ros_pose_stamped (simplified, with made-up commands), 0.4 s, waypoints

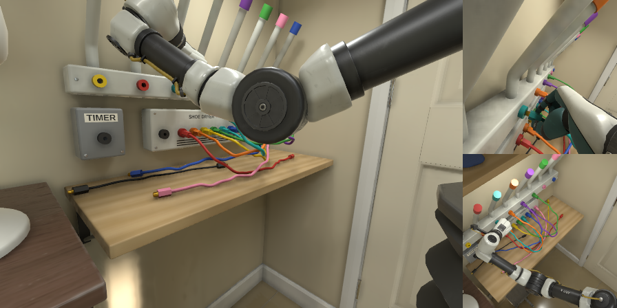R 640 -419 1033, 36 -41 -84, -26 -91 33, 4, tips 16 34 124, 18 60 126, 7 45 62, -10 44 55, -22 42 50. Base. Camera 258 113 979, 40 -90 -20, -91 -41 3
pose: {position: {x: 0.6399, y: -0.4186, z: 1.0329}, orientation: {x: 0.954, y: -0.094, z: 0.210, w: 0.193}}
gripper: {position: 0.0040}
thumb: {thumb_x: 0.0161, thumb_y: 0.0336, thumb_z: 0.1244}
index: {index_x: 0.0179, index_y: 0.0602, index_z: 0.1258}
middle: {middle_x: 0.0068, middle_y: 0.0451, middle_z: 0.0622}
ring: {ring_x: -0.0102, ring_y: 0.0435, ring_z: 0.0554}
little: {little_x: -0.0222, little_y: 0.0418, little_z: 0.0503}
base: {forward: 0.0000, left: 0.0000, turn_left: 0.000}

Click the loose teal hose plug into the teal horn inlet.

pose: {position: {x: 0.6470, y: -0.4198, z: 1.0329}, orientation: {x: 0.953, y: -0.094, z: 0.214, w: 0.195}}
gripper: {position: 0.0000}
thumb: {thumb_x: 0.0222, thumb_y: 0.0625, thumb_z: 0.1121}
index: {index_x: 0.0211, index_y: 0.0320, index_z: 0.1131}
middle: {middle_x: 0.0068, middle_y: 0.0451, middle_z: 0.0621}
ring: {ring_x: -0.0103, ring_y: 0.0437, ring_z: 0.0552}
little: {little_x: -0.0212, little_y: 0.0409, little_z: 0.0511}
base: {forward: 0.0002, left: 0.0000, turn_left: 0.000}
